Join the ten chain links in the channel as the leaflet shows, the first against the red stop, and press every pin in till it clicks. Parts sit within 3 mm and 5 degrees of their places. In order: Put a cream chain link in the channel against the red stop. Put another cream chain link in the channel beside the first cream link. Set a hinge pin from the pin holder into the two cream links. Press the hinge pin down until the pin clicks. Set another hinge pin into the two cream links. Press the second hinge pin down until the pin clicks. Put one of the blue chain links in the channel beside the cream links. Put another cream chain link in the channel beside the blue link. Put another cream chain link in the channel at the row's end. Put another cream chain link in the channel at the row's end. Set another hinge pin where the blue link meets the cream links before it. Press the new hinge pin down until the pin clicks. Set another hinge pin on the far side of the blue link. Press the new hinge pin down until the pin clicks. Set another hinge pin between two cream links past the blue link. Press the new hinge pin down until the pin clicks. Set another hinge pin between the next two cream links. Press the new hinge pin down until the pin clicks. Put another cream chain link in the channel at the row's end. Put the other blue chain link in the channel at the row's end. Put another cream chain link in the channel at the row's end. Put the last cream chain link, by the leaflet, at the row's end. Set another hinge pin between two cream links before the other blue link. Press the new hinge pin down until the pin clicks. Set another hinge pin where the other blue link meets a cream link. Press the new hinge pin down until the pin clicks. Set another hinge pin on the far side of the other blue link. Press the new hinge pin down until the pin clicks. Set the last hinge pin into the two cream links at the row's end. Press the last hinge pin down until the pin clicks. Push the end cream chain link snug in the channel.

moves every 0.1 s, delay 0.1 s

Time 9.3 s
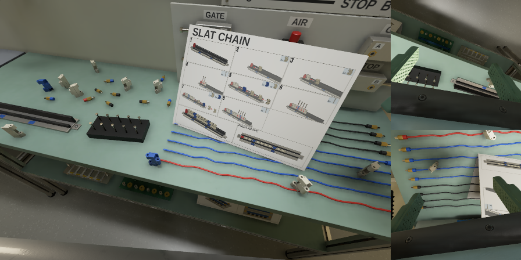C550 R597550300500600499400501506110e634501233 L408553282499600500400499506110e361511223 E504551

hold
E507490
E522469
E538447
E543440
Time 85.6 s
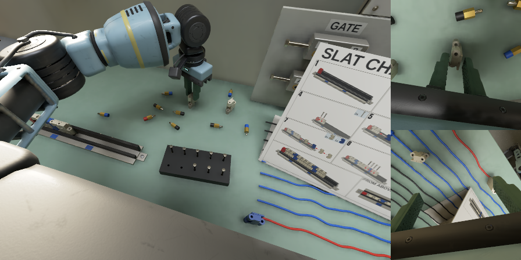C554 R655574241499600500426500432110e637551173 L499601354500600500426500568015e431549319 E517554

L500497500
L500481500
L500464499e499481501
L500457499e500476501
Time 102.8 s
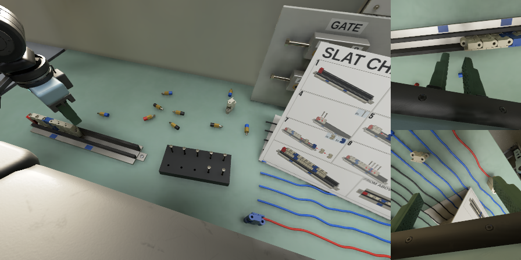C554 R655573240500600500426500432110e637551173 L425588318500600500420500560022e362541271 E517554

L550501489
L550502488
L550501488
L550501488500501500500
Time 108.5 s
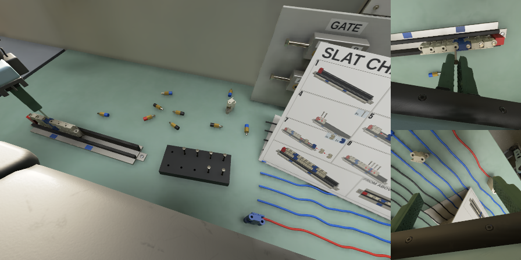C554 R655573241499600500426500432110e637551173 L399581323500600500421500561007e357537260 E517554

L500508500
L500508500
L501506501
L501505501
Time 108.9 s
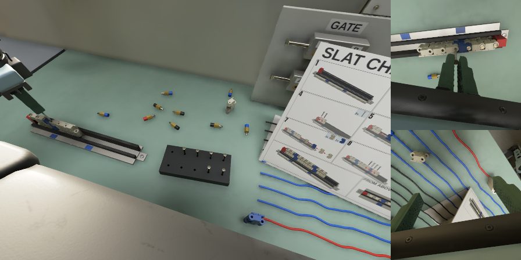C554 R655573241499600500426500432110e637551173 L399584323500600500421500561007e357537259 E517554

L500505500
hold
hold
hold
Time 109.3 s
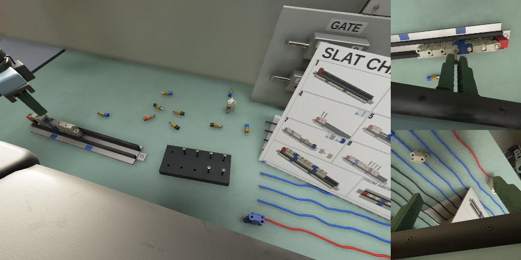C554 R655573241499600500426500432110e637551173 L400586323500600500421500561007e357537259 E517554

L500510500500499500500e499504500
L500519500
L500515500
L500508500500500500510
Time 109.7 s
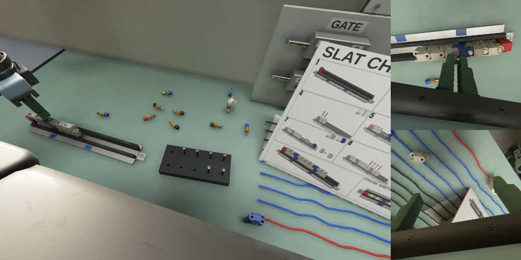C554 R655573240499600500426500432110e637551173 L400590323500600500420500560007e357538259 E517554

L500505500500500500509
hold
hold
L500498500
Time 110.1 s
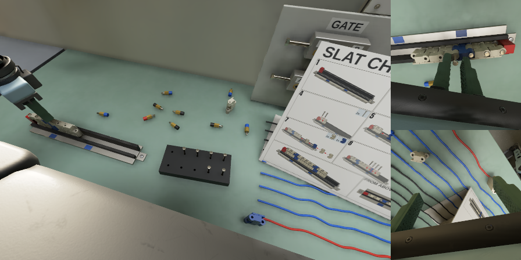C554 R655573240499600500426500432110e637551173 L400591323500600500420500560016e357538259 E517554

L500493500
L500489500
L501492500
L501497500
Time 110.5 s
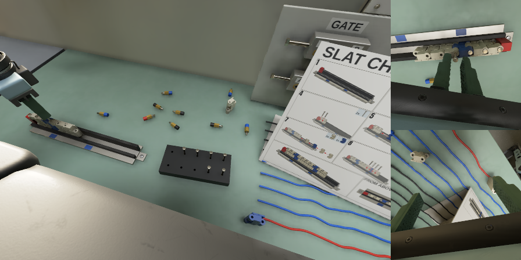C554 R655573240499600500426500432110e637551173 L400588323500600500420500560016e357538259 E517554

hold
hold
L500500500500500500484
hold
hold
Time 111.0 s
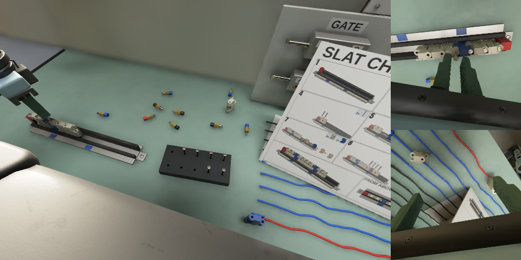C554 R655573240499600500426500432110e637551173 L400588323500600500420500560008e357538259 E517554

hold
L500503500
L500508500
L499512500
